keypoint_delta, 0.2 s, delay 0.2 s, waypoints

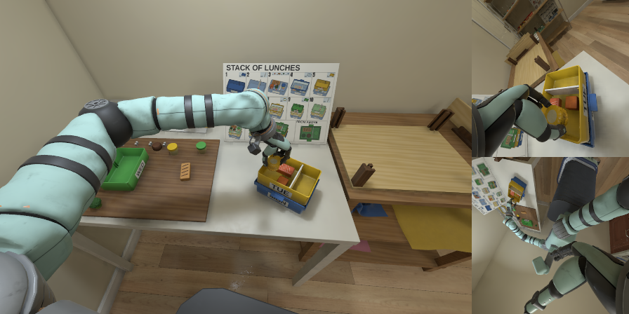R 457 -59 -127, -69 -41 59, -59 80 -13, 81, tips 13 -10 103, 18 89 104, 3 90 105. L 95 436 362, -13 99 -3, -98 -14 -17, 20, tips 14 -17 104, 13 -61 105, 5 -38 52. Base. Head 16 42. Camera 571, -3 75 66, 100 4 0

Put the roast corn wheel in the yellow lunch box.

R500500500500500500501500500 L500507500515503502486499497t501487497i501513497m500500500 B500500500
